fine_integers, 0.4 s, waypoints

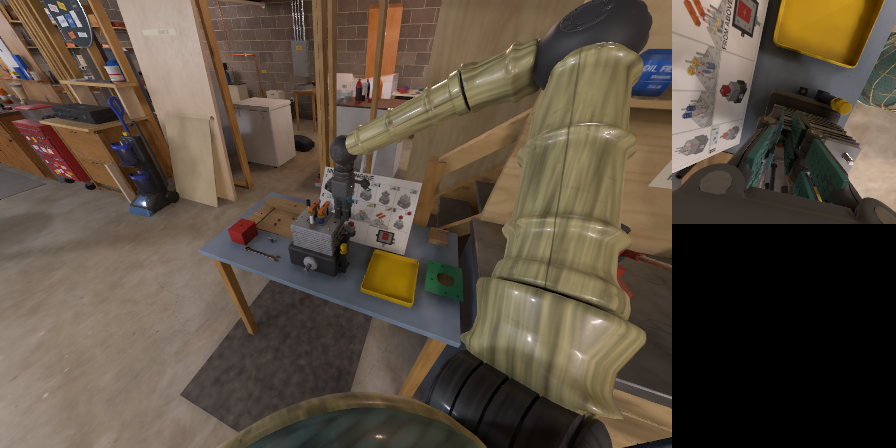R 669 -419 215, 0 0 -100, -58 82 0, 12. Base. Head -32 38. Camera 123 -47 684, 67 -42 -62, -53 -85 0
66942,-41914,21461,9516,-29905,52,1211,0,0,0,-5599,6632

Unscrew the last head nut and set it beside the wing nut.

68106,-42465,21315,20968,-23440,-19,914,-4,0,-4,-5574,6622
